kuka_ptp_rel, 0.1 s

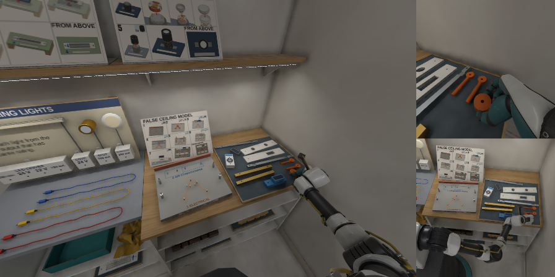R joints 1 51 70 16 -38 99, 447 -684 828, 55 7 -83, 14 -99 0, 23, tips 15 20 125, 16 73 126, 6 44 67, -10 40 60, -21 40 54. Torso joints 353. Base. Camera 91 -33 1469, 77 -25 -59, -30 -95 1

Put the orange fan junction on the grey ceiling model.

PTP_REL {A1 -0.56, A2 0.76, A3 0.98, A4 0.45, A5 -0.56, A6 0.53}
GRIP(8.1)
SET_middle({middle_x 0.0, middle_y 0.0, middle_z -1.3})
SET_ring({ring_x 0.1, ring_y 0.0, ring_z -1.4})
SET_little({little_x -0.4, little_y 0.6, little_z -1.0})
